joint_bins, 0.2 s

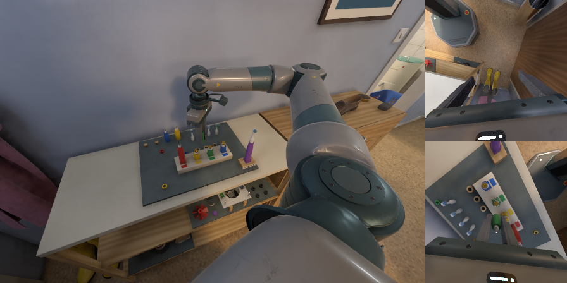R joints 86 67 -85 119 -91 91 -153, 505 -371 126, 1 0 -100, -44 90 0, 25. L joints -17 118 16 113 114 -77 29, 470 479 257, 0 0 -100, 0 100 0, 128. Torso joints 709. Base. Head -44 44. Camera 113 -57 598, 51 -50 -70, -70 -72 0

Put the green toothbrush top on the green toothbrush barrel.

126 136 129 136 127 129 123 0 127 128 128 128 128 128 128 255 128 128 128 128 128 128
